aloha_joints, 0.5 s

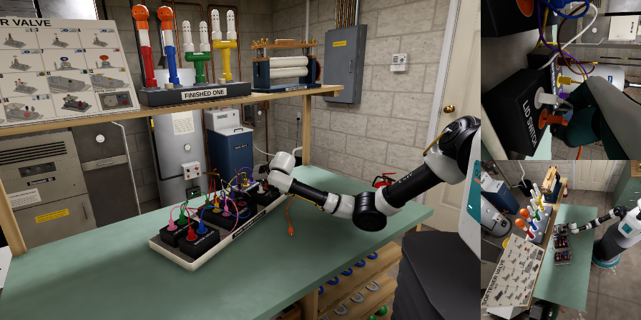R joints 30 22 84 -24 -72 -10, 550 -525 84, -10 -73 -67, 98 -17 4, 2, tips 15 34 125, 16 58 126, 6 45 65, -10 42 58, -22 41 52. Torso joints 326. Base. Camera 386 512 547, 24 -92 -32, -97 -23 -6
[0.526, 0.384, 1.468, -0.413, -1.253, -0.180, 0.03, 0.015, 0.034, 0.125, 0.016, 0.058, 0.126, 0.006, 0.045, 0.065, -0.010, 0.042, 0.058, -0.022, 0.041, 0.052, 0.326, 0.000, 0.000, 0.000]

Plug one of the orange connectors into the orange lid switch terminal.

[0.525, 0.384, 1.465, -0.411, -1.253, -0.180, 0.00, 0.018, 0.064, 0.111, 0.022, 0.028, 0.111, 0.006, 0.045, 0.064, -0.010, 0.043, 0.056, -0.022, 0.042, 0.051, 0.326, 0.000, 0.000, 0.000]
